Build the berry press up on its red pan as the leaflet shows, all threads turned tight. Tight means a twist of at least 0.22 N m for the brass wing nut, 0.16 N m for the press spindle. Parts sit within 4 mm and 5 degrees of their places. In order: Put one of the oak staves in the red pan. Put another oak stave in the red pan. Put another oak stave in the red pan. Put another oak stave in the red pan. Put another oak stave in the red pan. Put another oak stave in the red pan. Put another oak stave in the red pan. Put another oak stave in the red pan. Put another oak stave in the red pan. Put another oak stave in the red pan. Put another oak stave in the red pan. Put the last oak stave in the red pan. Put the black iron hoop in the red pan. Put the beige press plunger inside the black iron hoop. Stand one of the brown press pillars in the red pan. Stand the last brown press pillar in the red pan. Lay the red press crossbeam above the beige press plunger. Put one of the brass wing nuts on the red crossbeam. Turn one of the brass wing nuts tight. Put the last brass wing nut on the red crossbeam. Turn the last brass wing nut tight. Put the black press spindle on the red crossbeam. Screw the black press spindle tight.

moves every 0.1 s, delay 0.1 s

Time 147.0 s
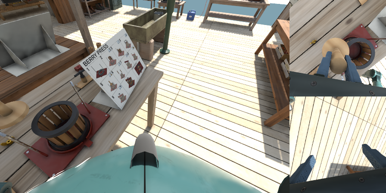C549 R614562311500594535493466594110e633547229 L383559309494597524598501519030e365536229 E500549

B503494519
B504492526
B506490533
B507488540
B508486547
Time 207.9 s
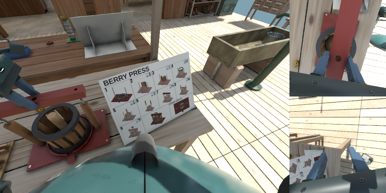C549 R615563311501594534557528423052e633550231 L414574310519598507536500407038e365536244 E500549

L500503500
L500502500500499501500
L500502501
L500502502500500500500
hold
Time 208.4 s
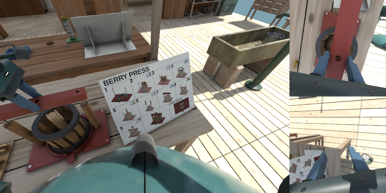C549 R615563311501594534557528423052e633550231 L414577310518598507536500407038e365536244 E500549

L499498501
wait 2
L500502500
L500506499502500500500
L499505499
L499501499
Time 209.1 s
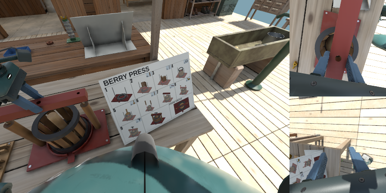C549 R615563311501594534557528423052e633550231 L414579310518598507536500407038e364536243 E500549

L500500499
L501499500
L502499500
hold
hold
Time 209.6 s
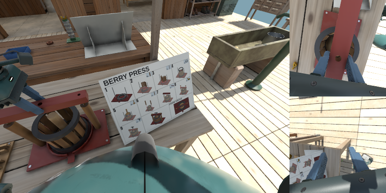C549 R615563311501594534557528423052e633550231 L414580310518598508536501407038e364536242 E500549

L500498500
L499499499
hold
L500499499
L501499500
hold
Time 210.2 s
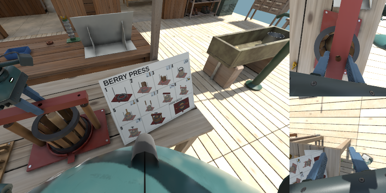C549 R615563311501594534557528423052e633550231 L414581310518598508536501407038e364537242 E500549

hold
hold
L500502500
L500507500
L500509500
L500508499
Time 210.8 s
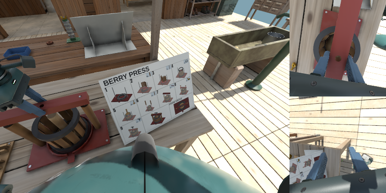C549 R615563311501594534557528423052e633550231 L414583310518598508536501407038e364537242 E500549

hold
hold
L500497500
hold
L500500500500500500524
hold
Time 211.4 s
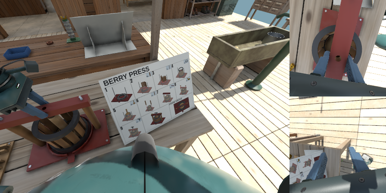C549 R615563311501594534557528423052e633550231 L414586310518598508536501407038e364537241 E500549

hold
hold
hold
hold
L500499500
L500494500
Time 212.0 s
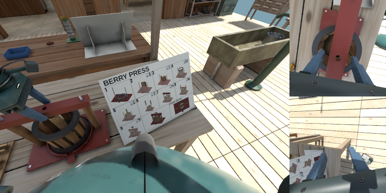C548 R615563311501594534557528423052e633550231 L414586310518598508536501407062e364537241 E500549

L500486500
L500474500500501500500
L497467499500503500478
L489470495500511501500
L481480491501519502500
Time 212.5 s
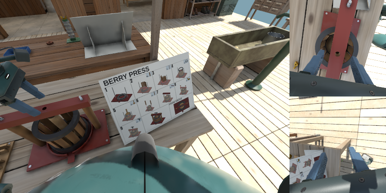C549 R615563311501594534557528423052e633550231 L413576310518598508534501406061e364536242 E500549

L474490488502526503500
L470499486502530504500
L468502486502532504500
L467503486502533504500
L467502486502533504500e500504483
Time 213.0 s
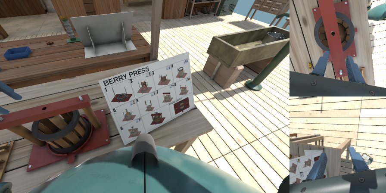C548 R615563311501594534557528423052e633550231 L400571304516599502488504401040e364536235 E500549

Re500501500 L468502486502533504500e501506485
L468502486502533504500
L468503486502533504500
L467503486502532504500
L467502487502533504500
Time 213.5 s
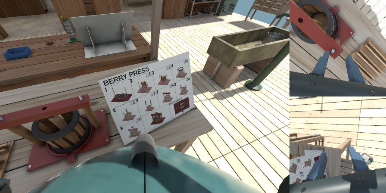C548 R615563311501594534557528423052e633550231 L382572296510600498434505425040e365538225 E500549

L467502487502533505500
L468503487502532505500
L470502487502530504500e504504486
L473502489501528503500e503503487
L480501492501521503500e502496490
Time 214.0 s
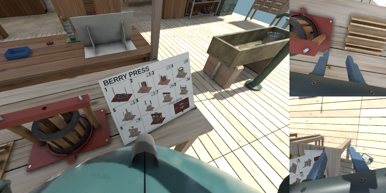C548 R615563311501594534557528423052e633550231 L365573289502600498403501475040e367539217 E500549

L487501495501513502500
L494500498500506501500
hold
hold
hold
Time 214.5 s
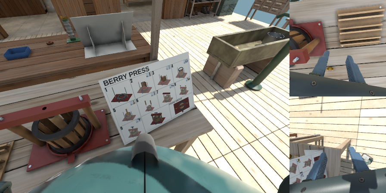C549 R615563311501594534557528423052e633550231 L359574286499600499400499496040e368538214 E500549

R500499500 L500499500
R500495500e500494500 L500495500e500495499
R500487500e500486500 L500487500e500487499
R500480500e500480500 L500480500e500481499
R500479500e500479500 L500479500e500478499
R500484500e500483499 L500484500e500482499
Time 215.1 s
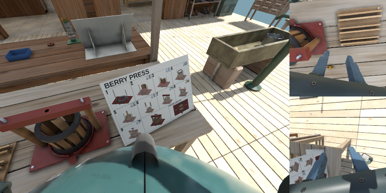C549 R615562311501594534557528423052e633550231 L359573286499600499400499496040e368538214 E500549

R500491500e500491499 L500491500e500490499
hold
R500500500
hold
hold
hold
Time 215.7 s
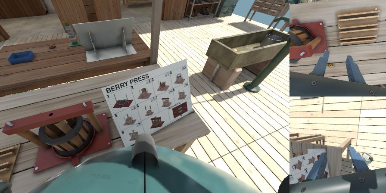C549 R615563311501594534557528423052e633550231 L359573286499600498400499496040e368538214 E500549

B499498494
B498495482
B496490467
B493486453
B491482442
B490480434
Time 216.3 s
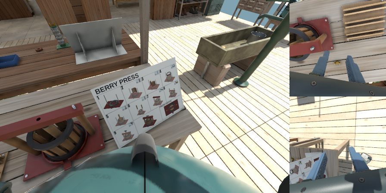C549 R615562311501594534557528423052e633550231 L359573286499600498400499496040e368538214 E500549

B490479428
B490478426
B490478427
B490480431
B491482439
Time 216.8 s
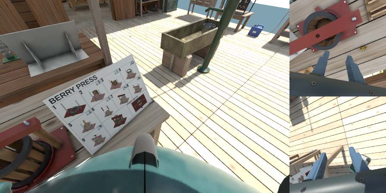C549 R615563311500594534557528423052e633550231 L359573286499600498400499496040e367538214 E500549

B492485449
B495489462
B497493476
B499498490
B502501491
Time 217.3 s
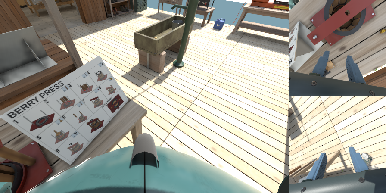C548 R615563311500594534557528423052e632550231 L359573286499600498400499496040e367538215 E500549

B506504480
B509506464
B512508451
B515509441
B518510432
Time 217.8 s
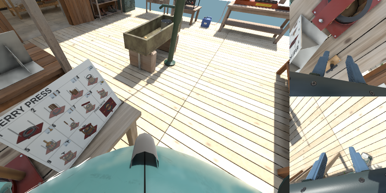C548 R615563311501594534557528423052e633550231 L359573286499600499400499496040e367538214 E500549

B519511427
B520511424
B519511425
B519511429
B517510436
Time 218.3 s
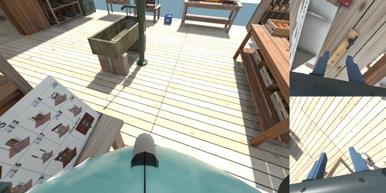C548 R615562311500594534557528423052e633550231 L359573286499600498400499496040e368538214 E500549

B514509444
B511507455
B508505469
B504503483
hold
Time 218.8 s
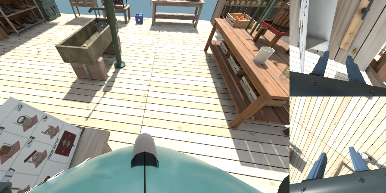C549 R615562311500594534557528423052e633550231 L359573286499600498400499496040e368538214 E500549

hold
hold
hold
hold
hold
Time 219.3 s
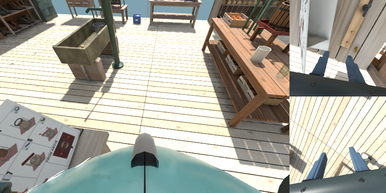C549 R615563311501594534557528423052e633550231 L359573286499600498400499496040e368538214 E500549

L496505502
L491513504
L483524507
L477534510
L472540513
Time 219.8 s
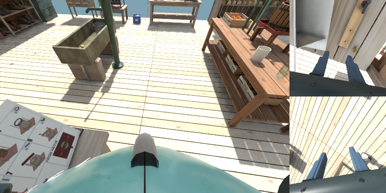C548 R615563311501594534557528423052e633550231 L354581288499600498400499496040e367537215 E500549

L470542514
L469543514
L469544513
L469544514
L469544514
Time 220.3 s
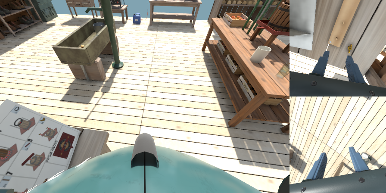C548 R615562311501594534557528423052e633550231 L338603295500600498400500496040e365537225 E500549

L470544514
L471544513
L477544511
L485543507
L492534504
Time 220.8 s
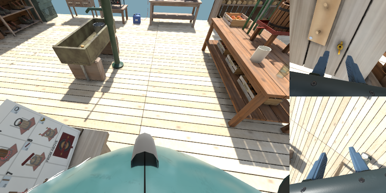C549 R615562311501594534557528423052e633550231 L324627301500600498400500497040e365540244 E500549

L497522501
L500510500
L500503500
hold
hold
L500505499
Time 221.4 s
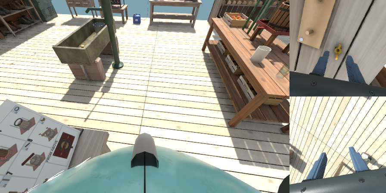C548 R615563311501594534557528423052e633550231 L323635301499600498400499497040e366544251 E500549

L500510499500501500500
L500516499
L500519499
L500518499
L500513500e503504510
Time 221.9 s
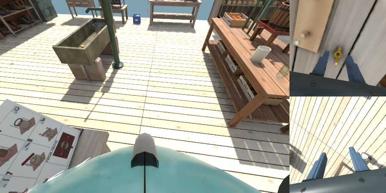C549 R615562311501594534557528423052e633550231 L323641301499600498400499498040e367547254 E500549

L500507500e502501506
hold
hold
L500499500500500499460
hold
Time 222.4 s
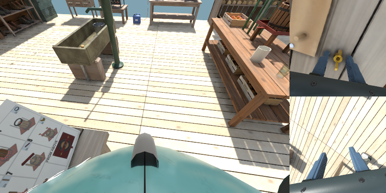C548 R615563311501594534557528423052e633550231 L323645301499600498400499498040e367548256 E500549

L500500500500500500500
hold
hold
hold
L500499500
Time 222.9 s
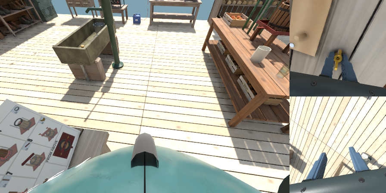C549 R615562311501594534557528423052e633550231 L323645301500600498400500498018e367548256 E500549

L500493500
L501484500
L505470501500501500500
L510459501500503500500
L519454502500505500500
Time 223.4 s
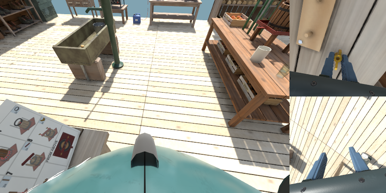C549 R615562311501594534557528423052e633550231 L325635301499600498400499499018e366544252 E500549

L527455503500507499500
L531455504500508499500
L532455503500509500500
L533455503500509500500
L533456503499508499500
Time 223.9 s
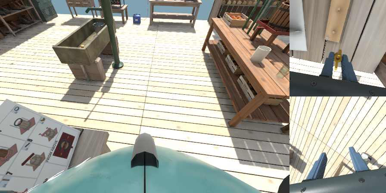C549 R615562311501594534557528423052e633550231 L339611303499600499401499512018e364538235 E500549

L533456504499508499500
L532456504499509499500
L533456504500509499500
L534457504500508499500
L538461504499509499500
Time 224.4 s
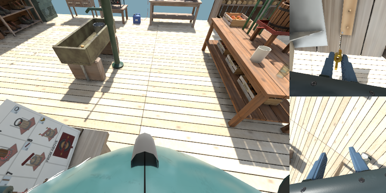C549 R615562311501594534557528423052e633550231 L356588305499600500404499527018e364537230 E500549

L543466505499509499500
L548474506499509500500
L551482506500510500500
L553491506500509499500
L555497506500509499500
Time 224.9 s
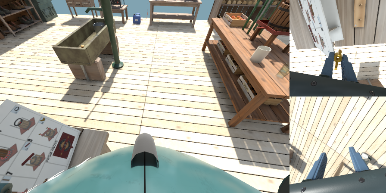C549 R615562311501594534557528423052e633550231 L380573308499600500410499543018e364536236 E500549

L555500506499509499500
L555500506500508499500e504496531
Re500499500 L555500506500508499500e505493533
L556500506500509500500e507492536
L555500506500509500500
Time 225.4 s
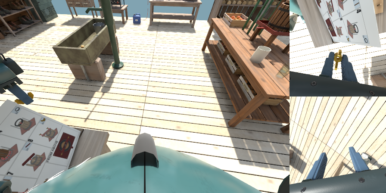C548 R615563311501594534557528423052e633550231 L409573312499600499417500556018e365535251 E500549

L554500506500508499500
L554500506500508499500
L555500506500508499500
L556500506500508500500
L555500506500508500500e530490544
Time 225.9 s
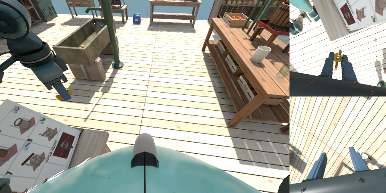C549 R615562311501594534557528423052e633550231 L438573315499600500427500568018e374531274 E500549

L554500506500509499500
L553500506500509499500
L546507506500508500500
L536514505500507500500
L521518502500506499500
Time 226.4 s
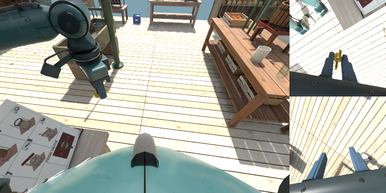C549 R615563311501594534557528423052e633550231 L465575318499600499438500578018e392528296 E500549

L508516501501504499500
L501510500
hold
hold
hold
hold
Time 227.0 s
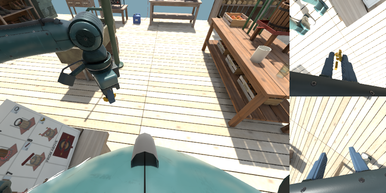C549 R615562311501594534557528423052e633550231 L469580319500600500442500581018e396531300 E500549

hold
L499500500
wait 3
B499500503
B495499511
B489498524
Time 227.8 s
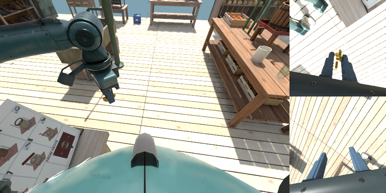C549 R615563311501594534557528423052e633550231 L469580319500600500442500581018e396531300 E500549

L500500499 B482496537
B477495548
B473494557
B469494565
B466493572
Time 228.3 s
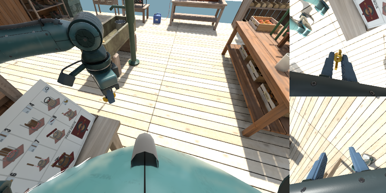C549 R615562311501594534557528423052e633550229 L469580319500600500442500581018e398531303 E500549

B464492577
B463491579
B463491579
B465491576
B467492572
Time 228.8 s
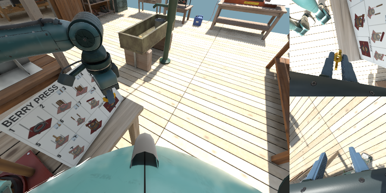C548 R615562311501594534557528423052e633550229 L469580319500600500442500581018e398531304 E500549

B469493567
B473494558
B478495548
B483497537
B488498525
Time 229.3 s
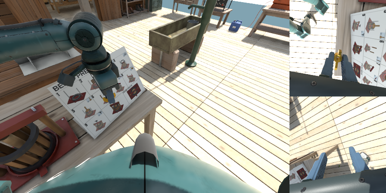C548 R615562311501594534557528423052e633550230 L469580319500600500442500581018e397531302 E500549

B494499512
B499502507
B504506511
B507512521
B509517532
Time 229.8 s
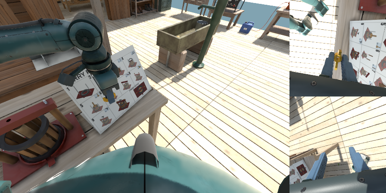C548 R614563311500594534557528423052e633550230 L469580319499600500442499581018e397531300 E500549

B510522542
B512527551
B514531557
B516534563
B517536568
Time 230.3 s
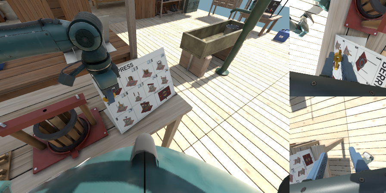C548 R615563311500594534557528423052e634550227 L469580319500600500442500581018e399531301 E500549

B517538571
B517538572
B517538571
B517537570
B516535566
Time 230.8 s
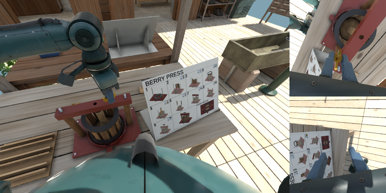C549 R615563311501594534557528423052e635550226 L469580319500600500442500581018e400531301 E500549

B515532561
B514529554
B512524546
B510520537
B507515528
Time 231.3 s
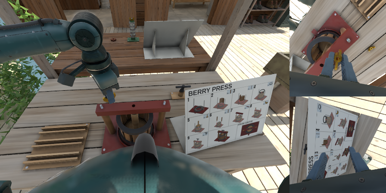C549 R615562311501594534557527422052e634550228 L469580319500600500442500581018e398531300 E500549

B504509518
hold
hold
hold
hold
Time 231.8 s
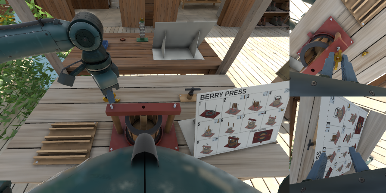C548 R615563311501594534557528423052e632550231 L469580319500600500442500581018e396531300 E500549

hold
hold
hold
L499494500
L499489499500499500500
L498488499
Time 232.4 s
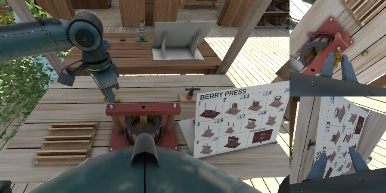C549 R615562311501594534557528423052e633550231 L469579319500600500442500581018e396530299 E500549

L498492499500499500500
L498505499
L499517499499499500500
L500520500
L500516500
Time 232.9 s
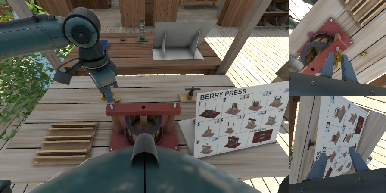C548 R615562311501594534557528423052e633550231 L468580318500600499440500580018e395531299 E500549

L500509500
hold
hold
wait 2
L500502500
L500505500
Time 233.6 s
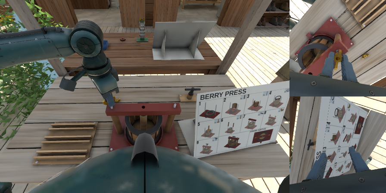C549 R615562311501594534557528423052e633550231 L468584318500600499440500580018e395533299 E500549

L500508500
L500508500501500501500
L500508500
L501508500500500500500
L500507500
